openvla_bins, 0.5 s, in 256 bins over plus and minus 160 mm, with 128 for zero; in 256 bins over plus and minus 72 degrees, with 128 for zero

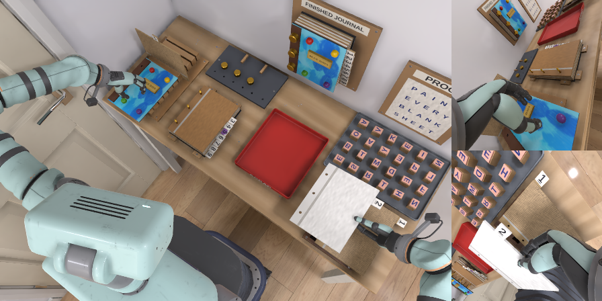R 334 175 880, -78 -50 38, 16 43 89, 0, tips 12 35 104, 21 44 105, 5 45 104. L -286 -180 1092, 12 36 93, -91 41 -4, 38, tips 12 -14 104, 20 -65 106, 5 -65 105. Base. Camera 1029, -12 -36 -92

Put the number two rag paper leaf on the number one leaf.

192 177 131 124 131 128 0 128 128 128 128 128 128 128 128 128 128 128 128 128 128 128 120 128 128 128 128 128 128 128 128 128 128 128 128
